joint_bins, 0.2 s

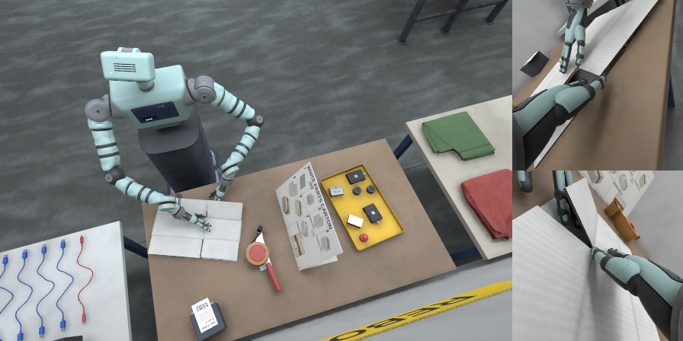R joints 54 16 -58 69 54 -50 18, 542 46 -7, 11 1 -99, 61 79 8, 40, tips 55 75 72, 29 123 78, 4 132 82. L joints 20 51 -37 108 63 -58 27, 420 201 -12, -8 -7 -99, -83 56 3, 43, tips 58 -73 73, 29 -122 79, 5 -135 77. Torso joints 253. Base. Camera 1020 288 1480, -42 8 -90, 22 97 -2

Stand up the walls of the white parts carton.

128 128 128 129 128 127 129 179 129 128 128 128 128 128 128 128 128 114 109 154 128 131 106 115 85 128 128 128 128 127 127 128 130 129 127 128 128 128
